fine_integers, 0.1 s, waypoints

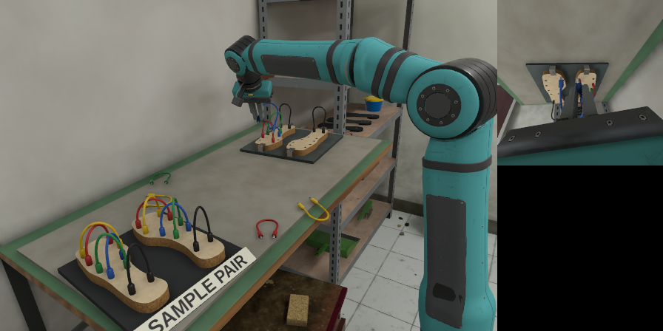R 698 -250 176, 15 -45 -88, 95 33 0, 10. Camera 47 670 490, 56 -73 -39, -81 -58 -6
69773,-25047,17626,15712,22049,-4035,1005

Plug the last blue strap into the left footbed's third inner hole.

66353,-37385,15626,11170,22347,-4014,2
